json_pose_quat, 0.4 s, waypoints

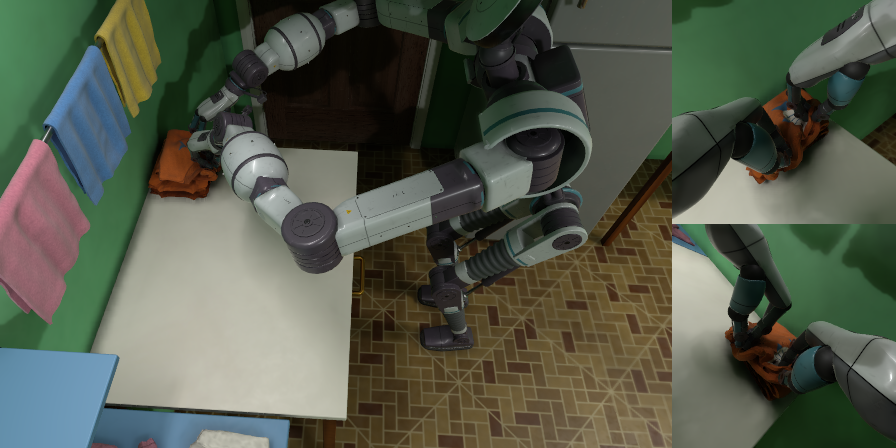R 881 -170 852, 20 12 -97, 83 51 23, 2, tips 23 61 151, 30 82 154, 6 86 154. L 861 -71 850, -1 -14 -99, -97 22 -2, 0, tips 19 -50 153, 28 -61 154, 6 -62 154. Base. Camera 459 951 1963, 1 -59 -81, -100 -4 1
{"right": {"position": [0.881, -0.170, 0.852], "rotation": [0.057, 0.486, 0.866, 0.101], "gripper": 0.002, "thumb": [0.023, 0.061, 0.151], "index": [0.030, 0.082, 0.154], "middle": [0.006, 0.086, 0.154]}, "left": {"position": [0.861, -0.071, 0.850], "rotation": [0.047, 0.622, -0.780, 0.052], "gripper": 0.000, "thumb": [0.019, -0.050, 0.153], "index": [0.028, -0.061, 0.154], "middle": [0.006, -0.062, 0.154]}, "base": [0.000, 0.000, 0.000]}

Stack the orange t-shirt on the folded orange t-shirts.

{"right": {"gripper": 0.000, "thumb": [0.024, 0.079, 0.142], "index": [0.030, 0.068, 0.150], "middle": [0.006, 0.080, 0.152]}, "left": {"position": [0.864, -0.065, 0.856], "thumb": [0.025, -0.079, 0.142], "index": [0.029, -0.043, 0.147], "middle": [0.007, -0.054, 0.150]}}
